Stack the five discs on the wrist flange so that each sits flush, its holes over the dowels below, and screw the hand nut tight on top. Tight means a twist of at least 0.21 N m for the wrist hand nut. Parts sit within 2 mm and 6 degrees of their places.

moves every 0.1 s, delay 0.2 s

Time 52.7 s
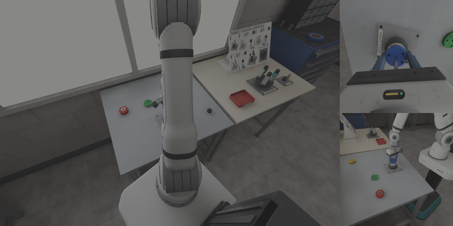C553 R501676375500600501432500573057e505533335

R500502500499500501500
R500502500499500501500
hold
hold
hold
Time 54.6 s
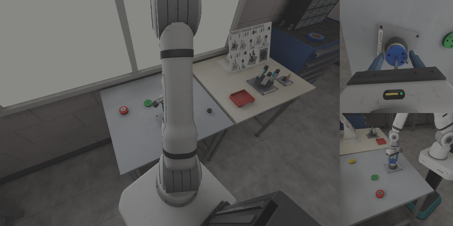C553 R501676375499600500432499573077e505533335

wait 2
R500493500500500501500
R500484500500501501500
R500468500500507500500
R498456502500515500500
R490451510500524500500
R481457519499532500503
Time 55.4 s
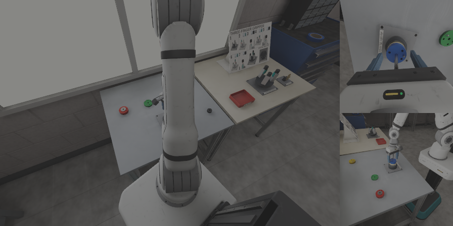C553 R501667374499600500436499577078e506528325

R468478532499536499500
R459501540499537499500
R455519543500537499500
R456526543500537500500
R458531541500537500500
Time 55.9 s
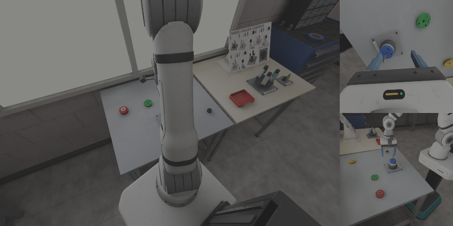C553 R487655388499600500488500599081e499530329

R461535539500536500500
R467540532500530500500
R475541524501522500500
R485534514501512500500
R493525507
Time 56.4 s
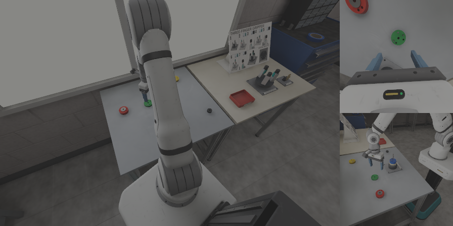C553 R468672406500600499544501590081e487547348

R498513502
hold
hold
hold
R501500500
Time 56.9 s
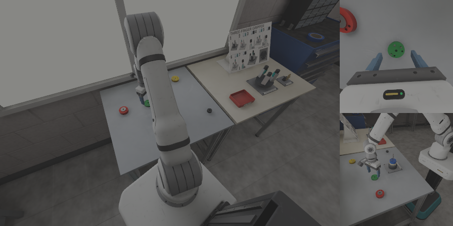C553 R465681409500600500550500586081e485552352

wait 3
R500506499
R501512499
R501519499
R501521499
R500519499
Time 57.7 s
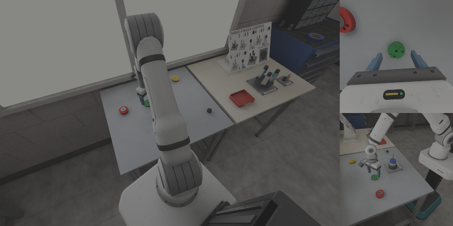C553 R465684409500600500550500586081e485554354

R500513500
R500506500
hold
hold
R500500500500500500464
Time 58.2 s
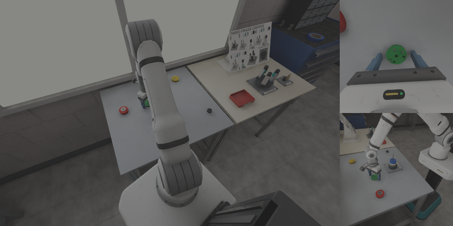C553 R466691409500600500550500586081e484558356

R500500500
hold
hold
hold
hold
hold
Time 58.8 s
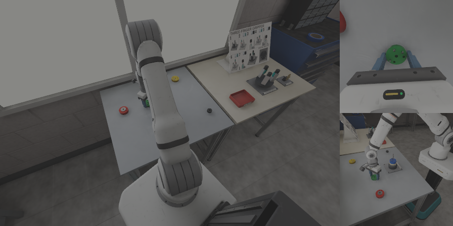C553 R465691409500600500550500586057e484558357

hold
R500492500
R501483499500499500500
R503469498500493501500
R506458494500485500500
R511449490500474500500
R516446483500465500500
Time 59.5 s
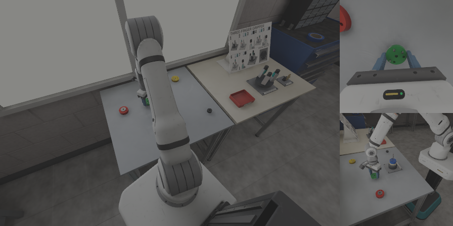C553 R466683408500600500545500589057e486551351

R524449477499460500500
R530455471499459500500
R536464465499460500500
R539472461500460500500
R542478459500460500500
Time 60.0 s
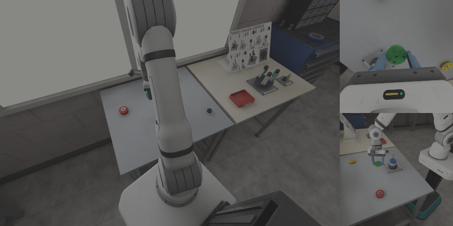C553 R477658398500600500484500599057e496532332

R542482460500461500500
R538489464499470499500
R532497469499481499500
R520504480
R510508490500497500500
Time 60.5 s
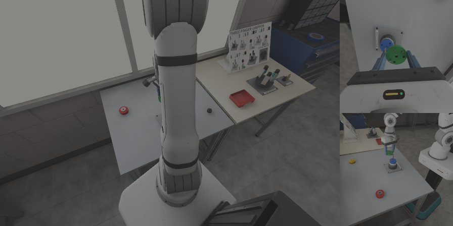C553 R495649380499600501433499574057e505524317

R504506497
hold
hold
hold
hold
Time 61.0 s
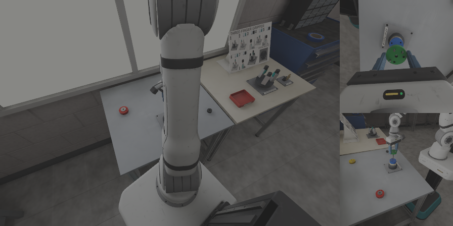C553 R501652374500600500427500568057e507523314

R499503500
R499506500
R500507500
R500506500
R500505500
R500505500
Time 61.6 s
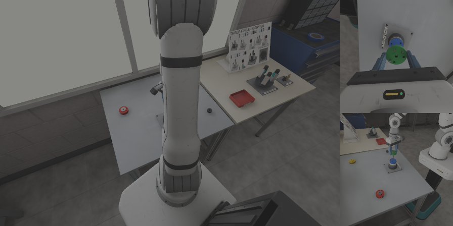C553 R501654374500600500427500568057e507523316

hold
R500501500
hold
hold
R500504500
R500508500
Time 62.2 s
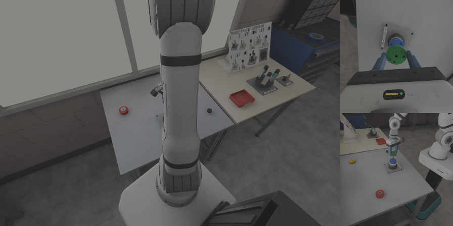C553 R501656374500600500427500568057e506524318

R500512500
R500512500
R500515500
R500517500
R500518500
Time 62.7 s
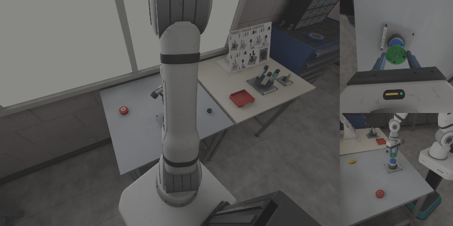C553 R501660375500600500427500568057e506525321

R500517500501500500500
R500514500
R500510500
R500508500
R500507500
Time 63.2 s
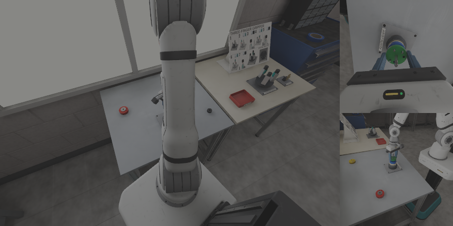C553 R501668374500600501427499568057e506529328

hold
hold
hold
R500501500500500500521
hold
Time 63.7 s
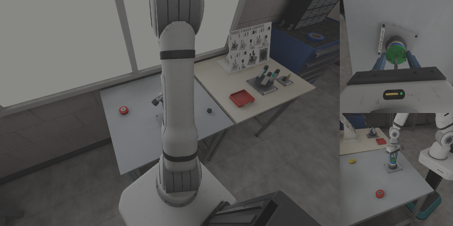C553 R501671375500600501427499568057e505530331

hold
hold
hold
hold
hold
hold
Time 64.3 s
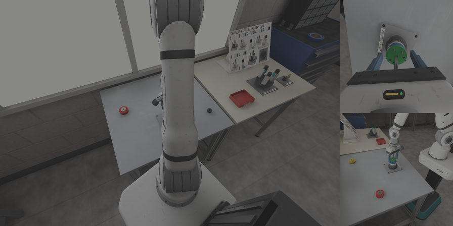C553 R501671374500600501427499568078e505531331

R500492500
R500482501
R500467501499503501500
R501457505498506502500
R503458522497512503500
R505469542496517505503
R506487557495520506500
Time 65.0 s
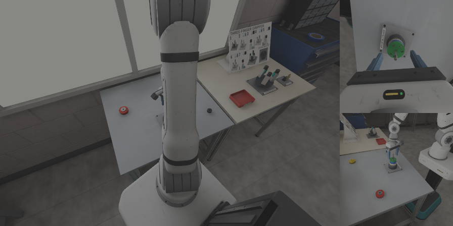C553 R501659375499600500430499571078e507526322

R507501562495522507500
R507510563496522507500
R508513563497522508500
R507515563497522508500
R507515563498523508500
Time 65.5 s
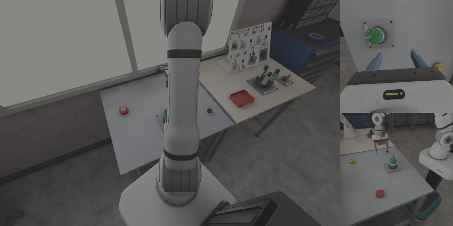C553 R504653401487599494457500590081e511533335

R507515564499523508500
R508515565500523508500
R508516565501523508500
R507518564501523508500
R507521563502522508500
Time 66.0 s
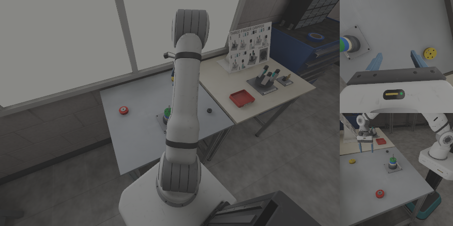C553 R508661437471596499499501600081e518558360

R507526561503521508500
R506531552503517506500
R504534541502511504500
R502530525
R502524512
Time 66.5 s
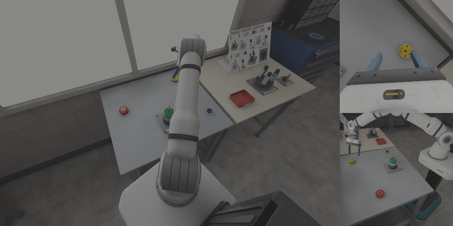C553 R511671463461591512530501595081e522580372

R501512504
R500504501501501500500
hold
hold
R500500500
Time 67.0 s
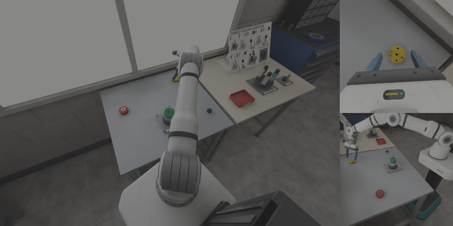C553 R511681470460591514535500594081e523594376

hold
hold
R501505500
R501511500
R501517500
R501517500
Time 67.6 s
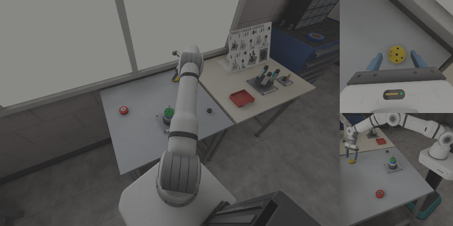C553 R511682470460591515535500594081e523594376

R501515499
R501511500
R500505500
hold
hold
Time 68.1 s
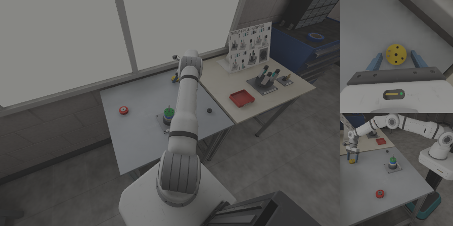C553 R512689470460591515535500594081e524599377

hold
R500500500500500500464
hold
hold
hold
hold
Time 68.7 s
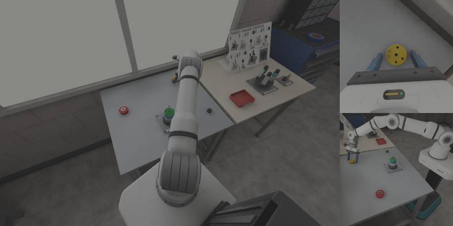C553 R512689470460591515535500594074e524599377

hold
hold
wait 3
R500492500
R500482499500501500500
R500465495500508500500
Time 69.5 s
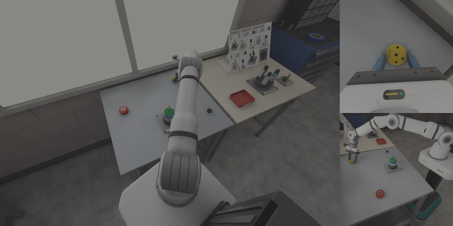C553 R512689470460591515535500594057e524599377

R499453490500516500500
R498447481500528500500
R497450472500538499500
R495458462500544499500
R494466457499544500500
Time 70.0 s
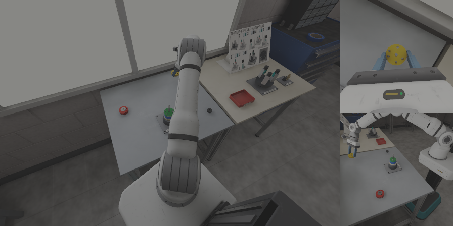C553 R511668464468590528566500575057e521569367

R495478456499540500500
R495485460499535500500
R495490462499532500500
R495492466500529500500
R496494469500526500500
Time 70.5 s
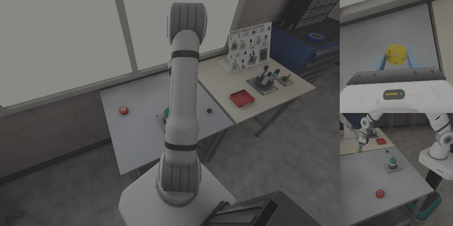C553 R509656443493591542598500517057e512543348

R496495471499525500500
R497495470499526500500
R497495469499527500500
R497494468500528500500
R496493465500530500500
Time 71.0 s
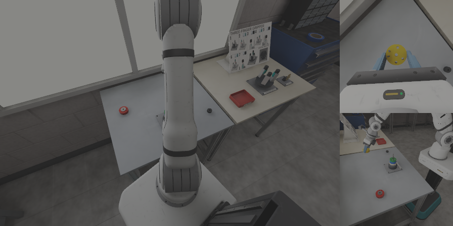C553 R507654428511591541596500473057e506535338

R495492457500536500500
R494490450500542500500
R494490446500546500500
R494490445500547500500
R494492443499546500500
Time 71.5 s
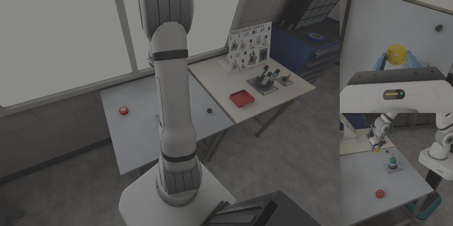C553 R505650406533591526561501421057e499529328

R493494443499542500500
R493499445499532500500
R494503452499520500500
R497508468499510500500
R498509483
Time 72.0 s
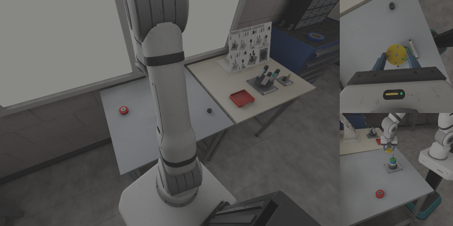C553 R502648379542590502504500400057e497525319

R499507494
hold
hold
hold
hold
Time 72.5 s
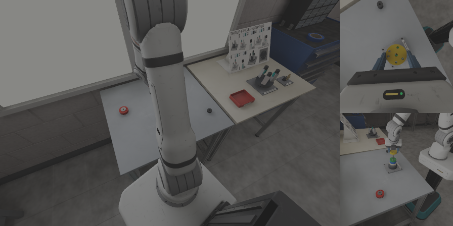C553 R501650374542591500501500400057e496525319

R500503500
R501506500501500500500
R501507500
R500505499
R500505499
R500505500
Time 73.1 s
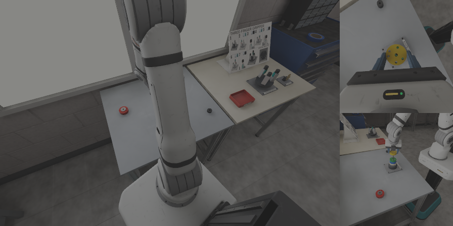C553 R501653374542591501501501400057e495526321

R500504500
hold
hold
hold
R500504500
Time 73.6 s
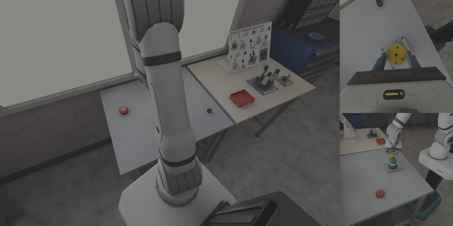C553 R501654374542591501501501400057e495527322

R500508500
R500512500
R500513500
R500516499
R500518500
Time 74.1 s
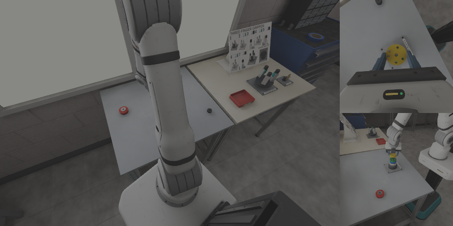C553 R501658374543590501501501400057e494529325

R500514500
R500510500
R500508500
R500507500
R500504500
